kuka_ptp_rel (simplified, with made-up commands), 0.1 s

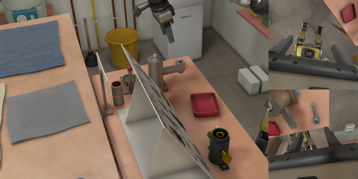R joints 25 96 -12 99 107 -112 41, 296 -477 165, -20 12 -97, -51 -86 0, 60. L joints 148 17 -97 94 -34 98 -103, 278 17 364, 0 0 -100, 0 -100 0, 110. Torso joints 378. Base. Camera 1273 350 855, -55 -59 -59, -69 72 -8

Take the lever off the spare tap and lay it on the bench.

R: PTP_REL {A1 -5.00, A2 -1.53, A3 3.67, A4 -1.35, A5 -0.34, A6 -1.59, A7 -0.33}
